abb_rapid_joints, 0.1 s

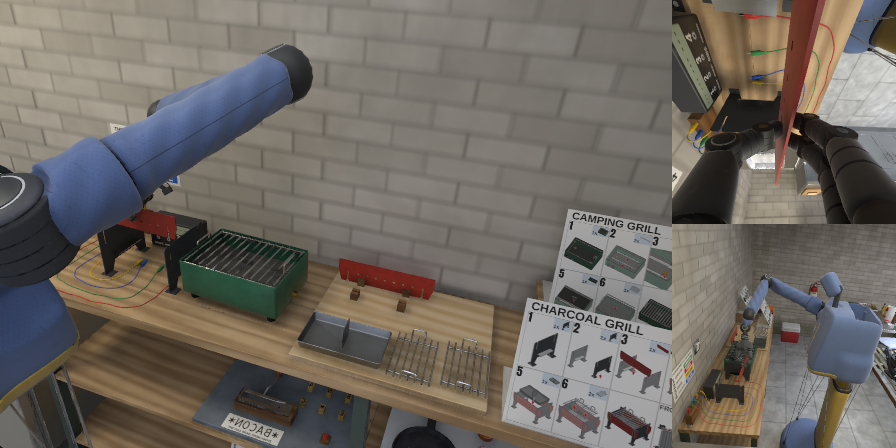R joints 108 16 -115 111 -38 13 1, 624 193 251, -12 44 -89, -99 -16 6, 0, tips 0 -11 176, 15 8 178, -15 8 178. Torso joints 854. Base. Camera -262 -894 932, 80 37 -48, 44 -90 5
MoveAbsJ [108.3,16.0,-114.6,111.5,-38.4,13.5,0.9], vmax, fine, tool0;
g_MoveTo 0.0;
Set_thumb [0.0,-11.1,175.9];
Set_index [15.2,8.2,178.1];
Set_middle [-15.2,8.1,178.1];
Set_torso [853.9];
Set_base [0.0,0.0,0.0];

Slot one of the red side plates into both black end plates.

MoveAbsJ [108.1,15.6,-114.7,110.6,-38.7,15.0,0.4], vmax, fine, tool0;
Set_thumb [0.0,9.4,164.5];
Set_index [15.2,-10.5,168.3];
Set_middle [-15.2,-9.4,169.9];
Set_base [0.0,-0.1,0.0];
